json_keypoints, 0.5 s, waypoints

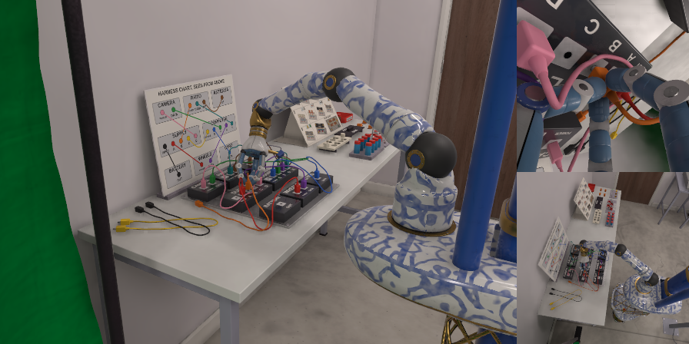R 607 -65 872, -13 56 -82, -24 78 57, 5, tips 0 -6 143, 12 4 146, -12 3 146. Base. Camera -92 1018 1375, 49 -80 -34, -85 -52 0
{"arm": {"points": [622.4, -132.7, 970.2, 609.5, -75.3, 864.9, 603.5, -55.7, 879.2], "thumb": [0.0, -5.9, 142.8], "index": [12.5, 4.2, 146.1], "middle": [-12.1, 2.9, 146.0]}, "base": [0.0, 0.0, 0.000]}

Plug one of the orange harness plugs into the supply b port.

{"arm": {"points": [621.5, -132.5, 957.7, 610.5, -79.4, 849.1, 601.7, -50.7, 870.3], "thumb": [0.0, 8.7, 133.6], "index": [-17.4, -9.8, 123.7], "middle": [17.7, -10.1, 123.6]}, "base": [0.3, 0.0, 0.000]}
